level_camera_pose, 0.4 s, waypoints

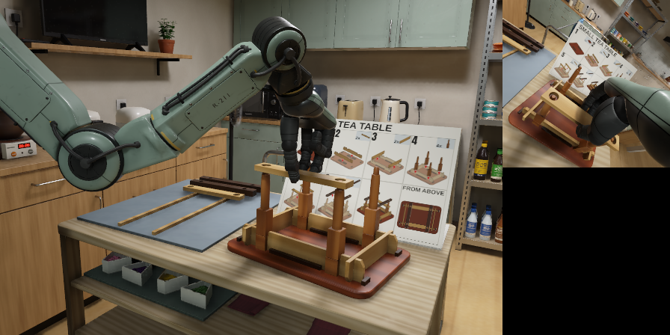R 102 182 781, 0 100 0, 61 0 79, 27, tips 20 33 148, 31 79 149, 8 79 150, -13 52 67. Base. Camera 381, 0 22 98, 100 -2 0
R525545445500600500561500579027t500500500i500500500m500500500r500500500 B500500500

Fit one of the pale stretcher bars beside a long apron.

R525551445500600500561500579012t501514496i499494498m500493497
